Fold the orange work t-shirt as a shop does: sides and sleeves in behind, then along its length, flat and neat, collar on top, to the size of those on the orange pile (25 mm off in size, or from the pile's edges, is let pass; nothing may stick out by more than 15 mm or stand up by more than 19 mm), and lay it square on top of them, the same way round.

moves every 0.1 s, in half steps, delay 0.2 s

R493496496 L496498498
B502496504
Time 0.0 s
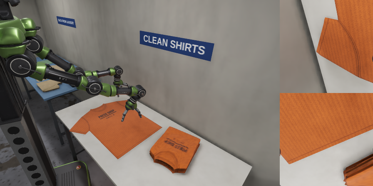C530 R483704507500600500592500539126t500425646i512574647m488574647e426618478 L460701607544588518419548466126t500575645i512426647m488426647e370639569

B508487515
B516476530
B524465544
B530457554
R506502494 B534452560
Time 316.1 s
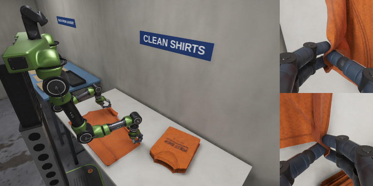C530 R498740483531590531563456564000t500491644i512502646m488503647e413684442 L425727583559576528432565467000t500509644i512497646m488497646e333685524

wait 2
R498500499
hold
Re502490501 L498500499e500492500
R498500499e502482501 Le498482499
Re502472501 L498500499e498472499
Re503466502 Le498466499
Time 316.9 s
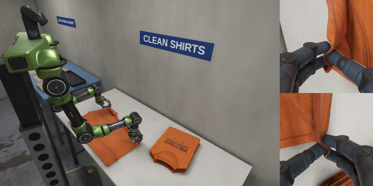C530 R498740483531590532563456564000t500491644i512502646m488503647e413683442 L424727583559576528432565467000t500509644i512497646m488497646e333684524

R498500499e503460502 L498502499e498460499
Re505454503 Le498454499
Re505448503 Le498448499
Re507444504 Le500446500
Re509442505 Le502444501
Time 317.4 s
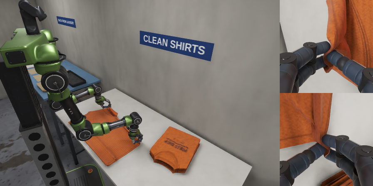C530 R498741483531590532563456564000t500491644i512502646m488503647e413675442 L425728583559576528432565467000t500509644i512497646m488497646e332676524

Re511442505 Le502444501
Re511442505 Le503444502
Re513444506 Le505448503
Re513448506 L498498499e505452503
Re513452506 Le505456503
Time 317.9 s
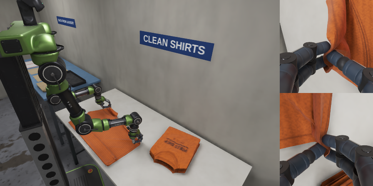C530 R498741483531590532563456564000t500491644i512502646m488503647e415663443 L425728583559576528432565467000t500509644i512497646m488497646e333664524

R498496499e511458505 L498496499e505462503
Re511466505 Le503470502
hold
hold
hold
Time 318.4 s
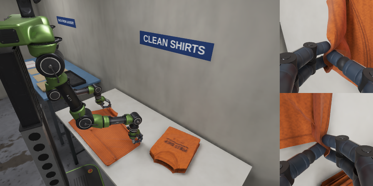C530 R498740483531590532563456564000t500491644i512502646m488503647e417655444 L424728583559576528432565467000t500509644i512497646m488497646e333657525

hold
hold
R497498498 L495494497
R495496497 L493490496501498498500
R493496496501500498500 L487484490502496497500
R493496493502502497500 L483478485503496495500
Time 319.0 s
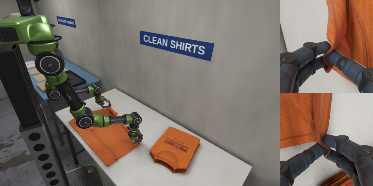C530 R498740483531590532563456564000t500491644i512502646m488503647e417655444 L424727582559576528432566467000t500509644i512497646m488497646e333657524

R489496491503502495500 L476470478503494495500
R487494487506502494500 L470462472502490492500
R483494485507502493500 L463458465504486490500
R481494481507502493500 L457454459506484490500
R479496480508504491500 L453456455506482490500
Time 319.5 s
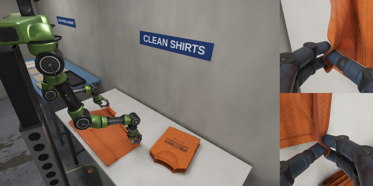C530 R496740481534588534562452562000t500491644i512502646m488503647e412656441 L420721578560572533437569465000t500509644i512497646m488497646e325655520

R479496480508504491500 L449462450505480491500
R478496482508504491500 L447472449505478491500
R478496482508504491500 L445482448504478493500
R478498482508502491500 L443494448504476493500
R479502480508502491500 L440504445503476495500
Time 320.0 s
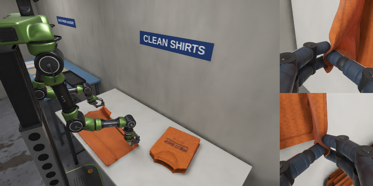C530 R493739478540584537561445558000t500491644i512502646m488503647e404657438 L410714569559567545446574460000t500509644i512497646m488497646e309649516

R479504480508502491500 L438514443502474497500
R478506482507504493500 L438522441502472497500
R478508482507504493500 L438530443502472497500
R480508483507504493500 L438536443502472497500
R482510484507502493500 L442540446501472498500
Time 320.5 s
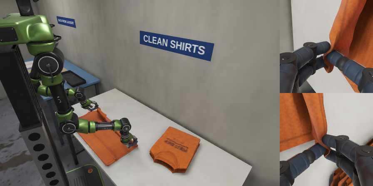C530 R489740474545579541558439554000t500491644i512502646m488503647e396658435 L398717558551565556456576452000t500508644i512497646m488497646e294643528

R483510485507502493500 L445540448501472498500
R484512483507502493500 L448542451500474500500
R484512483506502494500 L453546455499476502500
R485512486506502494500 L456550457497478501500
R487512487505502496500 L458556458496478502500
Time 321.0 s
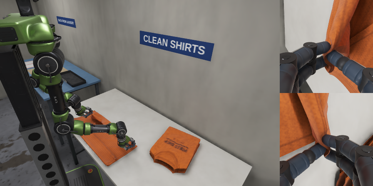C530 R485742471550575544556434550000t500491644i512502646m488503647e390658433 L386725548541564565466577446000t500508644i512497646m488497646e297643553

R487512487503502495500 L460558462493480503500
R488512488503502495500 L463560465493482503500
R489512491503502495500 L468556471493484503500
R491510492 L474552474493488503500
R493508493 L479544480493490503500
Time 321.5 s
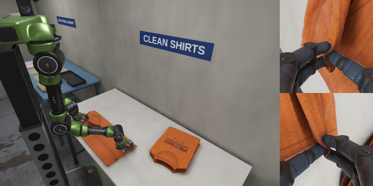C530 R483745469553572545555431547000t500491644i512502646m488503647e387657432 L379737540531566568473575439000t500508644i512497646m488497646e309646563

R494506494503500499500 L484536483494492501500
L487526490496494502500
L491516492
R499500497 L496508495
L498504496
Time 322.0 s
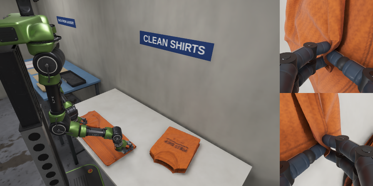C530 R482746468553571546554430546000t500491644i512502646m488503647e386657432 L375744537526569568475572436000t500508644i512497646m488497646e314647563

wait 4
R500500500
L500500500
hold
R500500500
hold
hold
Rt500521489i500485492m500482490 L499500497t500480489i500515492m500517491
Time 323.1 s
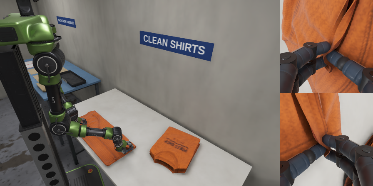C530 R482746468553571546554430546000t500491644i512502646m488503647e386657432 L375745537526569567475572435000t500508644i512497646m488497646e314648562

R498498499t500507496i500499497m500497496 L498500496t500493496i500502497m500502497
Rt500491500i500515500m500514499 L496498495t500510501i500486500m500486500
R497498498t500485502i500520501m500520500 L497498493t500516502i500481501m500481501
Rt500482503i500520502m500520501 L497498493t500518503i500480501m500480501
R498498496t500490502i500511501m500512501 L495498492t500510501i500489501m500489500
R495498492t500497500i500503500m500504500 L495498490t500503500i500496500m500496500
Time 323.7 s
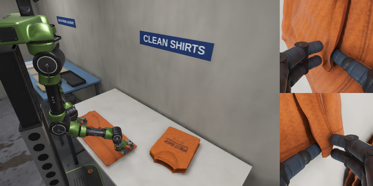C530 R482746468553571546554430546024t500478645i512520646m488520646e386657432 L375745536526569567475572435024t500522645i512481646m488480647e315648563

R491496485 L492496483
R483494471497498501500m500499500 L487492471497500501500
R478488459496496502500 L484488462494500501500m500501500
R482484456495494504500 L485482463493500503500
R492476463495492504500 L490478470493500503500
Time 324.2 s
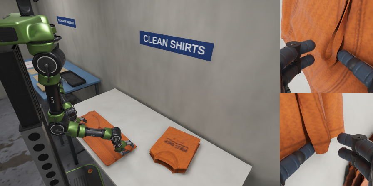C530 R480745464553572546554430547031t500476645i512523647m488523647e383657432 L373744532526570567475571435031t500524645i512476646m488476647e319648566

R503472472494490506500 L497472482493500503500
R511466479492488509500 L501466491492500502500
R518460485491484511500 L504460498491498504500
R521454489488482512500 L505454503491498504500
R523450493488480512500 L507450507491500504500
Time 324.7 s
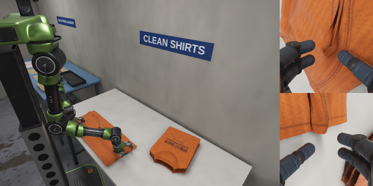C530 R480739458546576546554435554031t500475645i512523646m488523647e383657433 L372738528524574563474567431030t500524645i512476646m488477647e318647568

R521452496487480510500 L509450508491500504500
R520458498490484508500 L509458508492500502500
R514470499492488505500 L507470507
R509482501 L504482505497500501500
R504490500497496501500
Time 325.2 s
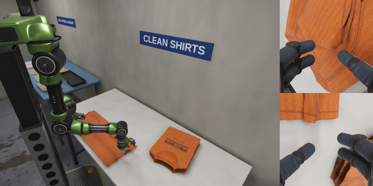C530 R484731457535582545550443565031t500475645i512523646m488523647e390658434 L374730530522579558472562426030t500524645i512476646m488477647e309644566

hold
hold
L500500500
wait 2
R501500503 L499500502
R503500507 L500500507
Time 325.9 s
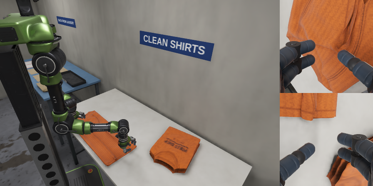C530 R485730457534583544549444567031t500475645i512523646m488523647e391658434 L374729530522579558472562426030t500524645i512476646m488477647e308644566

R505500515499500502500 L502502515
R508500521499502502500 L506502525497500501500
R512502531498502503500 L508504533
R515502537 L508506540497500501500
R516506543496502502500 L509508546497500501500
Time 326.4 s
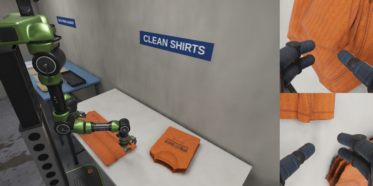C530 R486730461533584544550445567031t500475645i512523646m488523647e393658434 L375729534521580557472561426030t500524645i512476646m488477647e302643561

R515508544496502502500 L509512550494500501500
R515512549496502502500 L510516553
R513518548495502504500 L508520552494500501500
R509522546 L508524545
R505526538498502503500 L505526538497500501500
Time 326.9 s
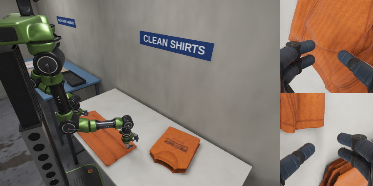C530 R489732470532585541552448568031t500475645i512523646m488523647e400658436 L377732544520582554472558424030t500524645i512476646m488477647e293642542

R499528532499502502500 L504528528497500501500
R494530525499502502500 L502532520
R488538516 L499536506
R482544506 L493542493
R475540494 L489538479
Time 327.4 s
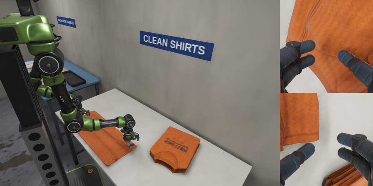C530 R490738476531587539554450568031t500475645i512523646m488523647e404657437 L378738549520583553471556422030t500524645i512476646m488477647e295644529

R470532484 L486528470
R465518474 L486516458
R460510466 L482508449
R458504462 L483502443
R457502459 L483500440
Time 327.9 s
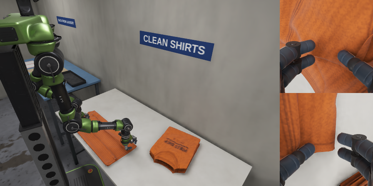C530 R484745473531587539554450568031t500475645i512523646m488523647e400658436 L376744543520583553471556423030t500524645i512476646m488477647e297644541

R454502456 L486500439
R454502456 L486500439
R457500459 L487500445
R464496464 L488496450
R471482471 L490482459
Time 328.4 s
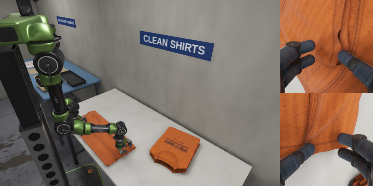C530 R475745465531587539554450568031t500475645i512523646m488523647e389658433 L373744532520582553471557423030t500524645i512476646m488477647e306645560

R479464473 L494468464
R486452480 L498456473
R496446483 L502452482
R503450488 L505452491
R508454491 L508458498
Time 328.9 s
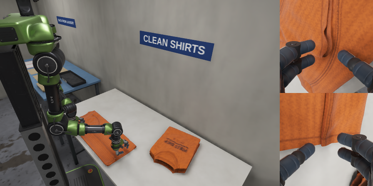C530 R471738460531587539554450568031t500475645i512523646m488523647e382657431 L372738525520583553471556422030t500524645i512476646m488477647e312646566

R509462494 L510464504
R510466495 L509468505
R509472496 L509474505
R509478496 L509478505
R507484500 L507486504
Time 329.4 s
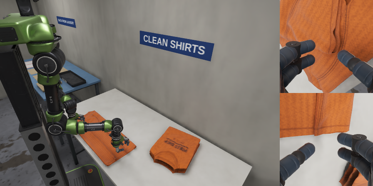C530 R473730459531587539554450568031t500475645i512523646m488523647e382657431 L374730525520583552471556422030t500524645i512476646m488477647e309645565

R506490499 L505490503
hold
hold
hold
R500498500500498500500t500497500i500503500m500503500 L503498495t500503500i500498500m500497500
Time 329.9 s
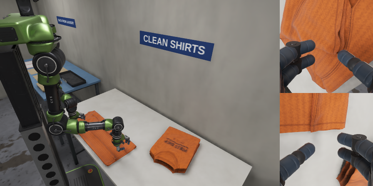C530 R474728458531587539554450568031t500475645i512523646m488523647e383657432 L375728526520583553471556422030t500524645i512476646m488477647e308644564

R498500499497496501500 L506498490499498502500
R498500499496494502500 L514498478496496502500t500502500i500498500
R498500496494490506500 L518500467494494501500
R498502496491486506500 L527500453492490502500
R496502495489482507500 L535498439489488503500
R494504494486478508500 L542498427488486504500
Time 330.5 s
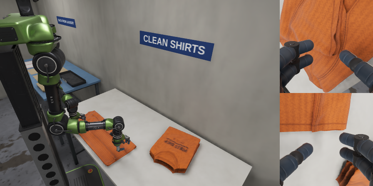C530 R473728458527588538552453572036t500473645i512526647m488526647e384657432 L378728521518584551473554420035t500527645i512474646m488474647e311647561

R494504494485474509500 L549498417485484505500
R494504494485472509500 L552498412483482504500
R496504495483470508500 L551498409481482505500
R496504495483472508500 L550498411479482504500
R495504497481472507500 L548498410479482504500
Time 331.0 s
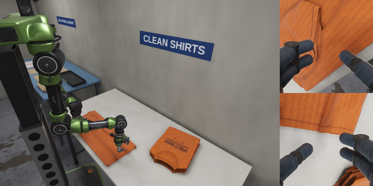C530 R472730457516593532540464584036t500473645i512526647m488526647e388658432 L387728505510589544481545413035t500527645i512474646m488474647e322653552

R497504498481472507500 L548498410479482504500
R494506499481470505500 L548500410480482502500
R496506500481470505500 L545502411478482501500
R496506500482470503500 L544504410477482500500
R494506501482470503500 L544508410476482501500
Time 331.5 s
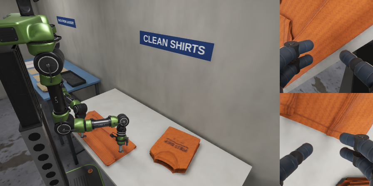C530 R471731456506597522523477595036t500473645i512526647m488526647e392658433 L397728486503595531492532405035t500527645i512474646m488474647e333657542

R494506501482470503500 L543510411474482500500
R493506503483470501500 L541512410475482499500
R493508503481472500500 L540514412475484499500
R493506503484474499500 L537516417476484497500
R493506503484476499500 L532516426476486497500
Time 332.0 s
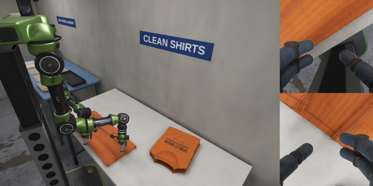C530 R471733456500600510503490599036t500473645i512526647m488526647e394658434 L406731468499599515504515401035t500527645i512474646m488474647e342658534

R493504503488478500500 L526514439480488497500
R495504504489482498500 L520510451483490497500
R496502502494488499500 L513506463488494497500
R496502502496492500500 L507504476491496499500
L504502486
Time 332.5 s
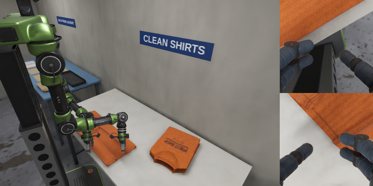C530 R470734457500600501488499599036t500473645i512526647m488526647e394658434 L412734455500600502512502401035t500527645i512474646m488474647e348658529

hold
hold
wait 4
R496498500 L496500502
hold
hold
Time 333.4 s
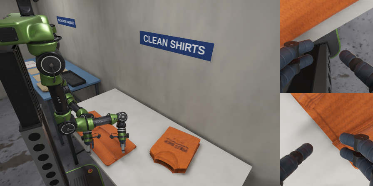C530 R470734457500600500487500599036t500473645i512526647m488526647e394658434 L412734453500600500513500401035t500527645i512474646m488474647e349658528

hold
B500499501
B499495507
B497487518
B494478532
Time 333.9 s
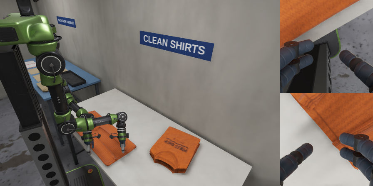C530 R470734457500600500486500599036t500473645i512526647m488526647e394658433 L412734453500600500514500401035t500527645i512474646m488474647e348658527

B493469544
B492461555
L500500493 B490455564
B489450571
B490447575
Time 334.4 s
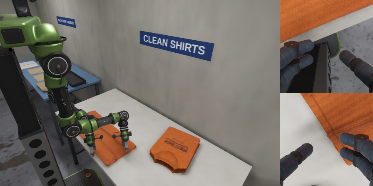C530 R476734461500600500469500595036t500473645i512526647m488526647e406658424 L420734447500600500531500405035t500527645i512474646m488474647e345658509

B490446576
B490447575
B490450572
B491454567
B492460558
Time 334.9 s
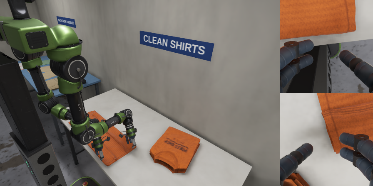C530 R485734468500600500444500583036t500473645i512526647m488526647e428658414 L435734439500600500556500417035t500527645i512474646m488474647e345658479

B493467547
B494475536
B496484523
B498494510
hold
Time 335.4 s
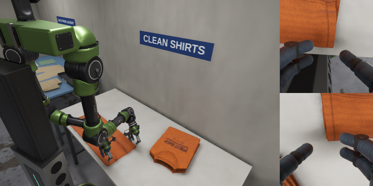C530 R490734474500600500432500573036t500473645i512526647m488526647e442658411 L445734438499600500568501427035t500527645i512474646m488474647e349658462

hold
hold
hold
hold
hold
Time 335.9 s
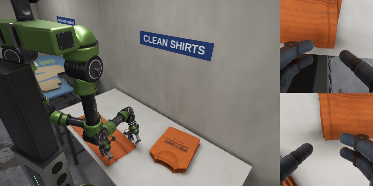C530 R489734475500600500431500573036t500473645i512526647m488526647e441658411 L444734438500600500568500427035t500527645i512474646m488474647e349658461

hold
hold
hold
R496502500 L497504499
R496508502 L501510497
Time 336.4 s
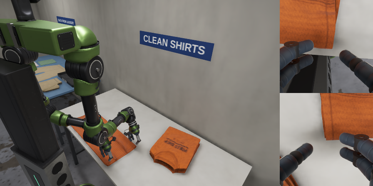C530 R489734474500600500431500573036t500473645i512526647m488526647e442658411 L445734438500600500568500427035t500527645i512474646m488474647e350658461

R493520505 L503520497
R492530508 L505528496
R490536508 L502536495
R492538506 L502540495
R493540503 L501540497
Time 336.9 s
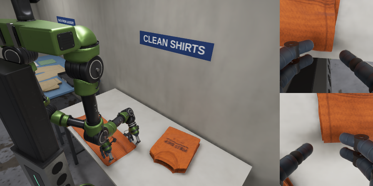C530 R488738476500600500431500573036t500473645i512526647m488526647e442658413 L445738438500600500568500427035t500527645i512474646m488474647e352657461

R494540502 L501540497
R496540500 L497540499499498498500
R498538501 L497540499
R497532499 L497532499
R497522499 L499522498
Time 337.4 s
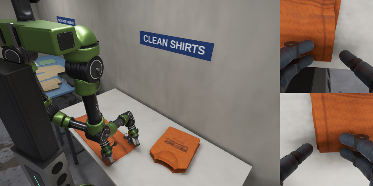C530 R488747476500600500431500573036t500473645i512526647m488526647e444658416 L446747437500600500569500428035t500527645i512474646m488474647e355657461

R497512499 L497512499
L497506499
hold
hold
Rt500503500i500497500m500497500 L496504500t500496500i500503500m500504500
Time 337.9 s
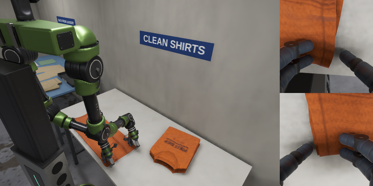C530 R488749476500600500431500573036t500473645i512525646m488525646e444658417 L446749437500600500569500428035t500527645i512474646m488474646e356657460

R497502499t500504500i500496500m500496500 L494504502t500495500i500504500
R496502500t500504500m500496500 Lt500495500m500504500
R494504500t500504500i500496500m500496500 L494504502t500495500i500504500m500504500
R494504502t500504501i500497501m500496501 L494504502t500495500i500504501m500504501
Rt500504501i500497501m500496501 L494504502t500495500
R496502500t500505500i500497501m500496500 L493504503t500495500i500504500m500504500
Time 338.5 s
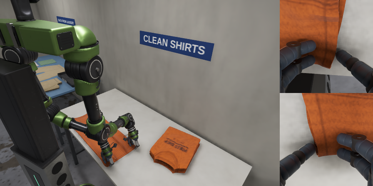C530 R487749477500600501431499573027t500477645i512522646m488521646e444658417 L445749438500600500569500428025t500521645i512478646m488478646e356657461

R496504500t500506500i500496501m500495500 Lt500495500i500504500m500505500
R496504502t500506499i500496500m500495500 L493506503t500495500i500504500m500505500
R496504502t500506500i500496500m500495500 Lt500495500i500504500
R496504500t500506500i500496500m500495500 L493506503t500495500i500504500m500504500
R496504500t500505500i500496501m500495500 Lt500495500m500504501
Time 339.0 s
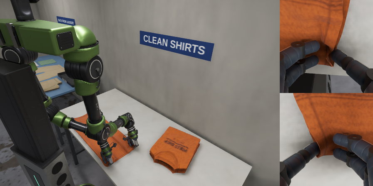C530 R486749478500600500431499573014t500485646i512517646m488515647e444658418 L445749439500600500569500428013t500514646i512484646m488484646e355657461

Rt500506500m500495500 L494504502t500494500i500503501m500504501
Rt500506499i500496500m500495500 Lt500494500i500503501m500504501
Rt500506499i500495500m500495500 Lt500494500i500504501m500505500
Rt500506499m500495500 L497506499t500493499i500505500m500506500
Rt500502499i500495500m500494499 Li500505500m500501500
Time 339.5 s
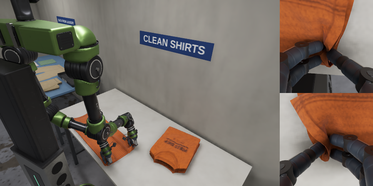C530 R486749478500600500431499573002t500492646i512512646m488510647e444658418 L444749439500600500569500428003t500508646i512488647m488488647e354657461

Rt500503499i500499500m500498499 Lt500497499i500506500
Rt500513494i500491497m500490496 Li500503499
Rt500523488i500484493m500483492 Lt500487493i500508496m500510496
Rt500528482i500479489m500478488 Lt500477487i500516493m500517493
Lt500471481i500521489m500523489
Ri500480490m500479489
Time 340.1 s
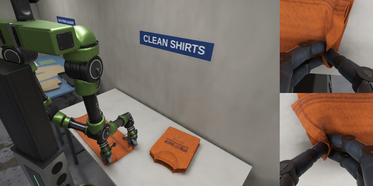C530 R486749478500600500431500573000t500494645i512510646m488507646e444658418 L444749439500600500569500428000t500504646i512491646m488491646e354657461

Rt500526484 Lm500520490
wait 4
R500498496t500522486i500483492m500483491 L498498496503500503500t500478486i500516492m500517492
R501492493503500501500t500505495i500497498m500497497 L500494496t500496494i500502497m500503497
R505488491503500503500t500485500i500512501m500514500 L504490494504500505500t500516499i500486500m500487500
R505486491506500504500t500478501i500518501m500520501 L506486493504500505500t500523500i500481501m500482501
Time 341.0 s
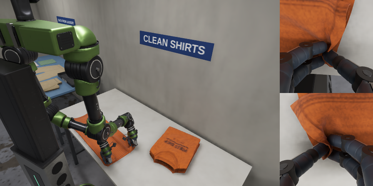C530 R486749478500600500431500573000t500494645i512509646m488507646e444658418 L444749439500600501569500428000t500503645i512492646m488491646e354657461

R506486493506500504500t500476501i500519501m500522501 L505486491506500504500t500525502i500480502m500481502
R503488492506500504500t500487501i500510501m500512501 L503488492506500504500t500514501i500489501m500490501
R503490492504500505500t500496500m500504500 L503490492507500506500t500505501i500496501
R504492494505500507500 L504492494505500507500
R504492494505500507500t500501500m500499500 L504492494505500507500i500501500
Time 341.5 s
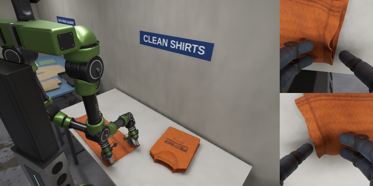C530 R487747477497600504431495573040t500471645i512527647m488528647e443658414 L445747438497600504569505428038t500528645i512473646m488473647e356657460

R504492494506500504500 L504494494504500505500
R501494493506500504500 L503494492506500504500
R501496493506500504500 L501496493506500504500
hold
hold
